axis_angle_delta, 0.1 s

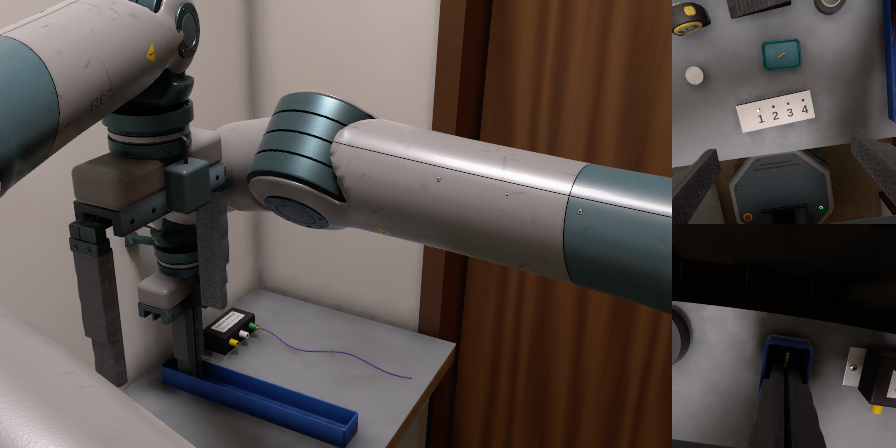R 777 -346 837, 0 0 -100, 0 -100 0, 2. L 594 -100 1097, 0 0 -100, 0 -100 0, 128. Camera 206 338 1450, 42 -81 -40, -89 -46 1

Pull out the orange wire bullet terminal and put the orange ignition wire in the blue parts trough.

right position: 0.0 0.0 0.0; gripper: 0.0
left position: 0.0 0.0 0.0; rotation: -0.73 -0.68 -0.03 0.1
